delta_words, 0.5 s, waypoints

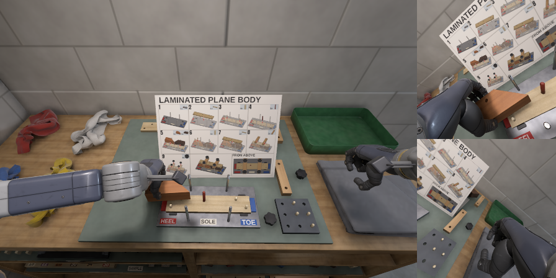R 378 443 289, 0 100 0, 0 0 100, 11, tips 18 28 106, 17 66 107, 6 43 74, -10 40 66, -22 39 59. L -148 530 314, 1 100 -1, 3 -1 -100, 49, tips 15 -14 124, 21 -78 125, 4 -78 125, -12 -78 122, -27 -84 111. Base. Head 0 46. Camera 646, 0 72 69, 100 0 0

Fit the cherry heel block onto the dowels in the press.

R right 0t500499500i500499500m500500500r500500500l500499499 L right 53 down 11 near 16 cw 4 close 15t503453483i499528492m500516496r501507499l499497499 B500500500
